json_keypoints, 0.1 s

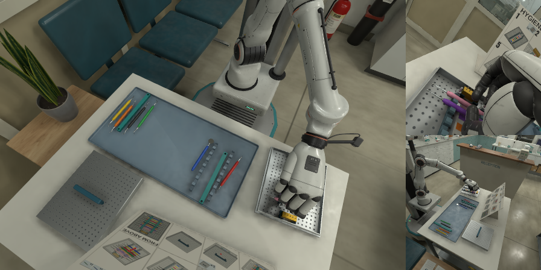R 613 355 27, 32 4 -94, 94 11 33, 1, tips 24 51 154, 25 86 157, 9 62 105, -14 57 94, -30 55 84. Base. Camera 853 142 682, -43 -18 -88, -45 89 4
{"arm": {"points": [574.3, 349.9, 140.0, 603.3, 354.0, 23.1, 623.1, 356.2, 30.0], "thumb": [24.5, 51.2, 153.9], "index": [25.0, 85.6, 157.1], "middle": [8.9, 61.5, 105.3], "ring": [-13.8, 57.1, 93.9], "little": [-30.1, 55.5, 84.4]}, "base": [0.0, 0.0, 0.000]}

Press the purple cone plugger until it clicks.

{"arm": {"points": [571.8, 346.0, 154.0, 595.7, 348.8, 35.3, 627.1, 352.0, 46.3], "thumb": [24.7, 39.4, 159.1], "index": [24.7, 85.7, 157.0], "middle": [8.8, 61.5, 105.4], "ring": [-13.8, 57.0, 93.2], "little": [-29.7, 55.4, 84.5]}, "base": [0.1, 0.0, 0.000]}
